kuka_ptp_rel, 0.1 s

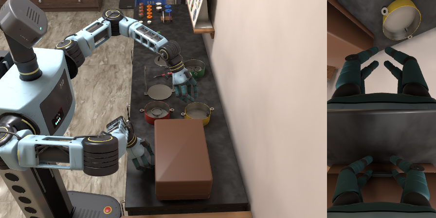R joints 98 6 -123 111 57 -63 19, 406 31 35, 43 8 -90, -17 98 0, 36, tips 19 -26 131, 19 26 131, -19 30 132, -19 -29 132. L joints 105 72 -110 107 -91 53 97, 548 294 171, 46 -24 -86, 47 88 0, 12, tips 18 14 131, 19 -14 131, -19 -14 131, -19 14 131. Torso joints 711. Base. Camera 577 -706 1013, -11 73 -68, 99 15 0

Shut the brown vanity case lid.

R: PTP_REL {A1 0.17, A2 0.05, A3 0.16, A4 0.14, A5 0.20, A6 -0.10, A7 -0.07}
R: GRIP(52.5)
R: SET_thumb({thumb_x 0.0, thumb_y -12.4, thumb_z -0.3})
R: SET_index({index_x 0.0, index_y 13.0, index_z 0.4})
R: SET_middle({middle_x 0.0, middle_y 11.2, middle_z 6.3})
R: SET_ring({ring_x 0.0, ring_y -11.5, ring_z 6.0})
L: GRIP(12.6)
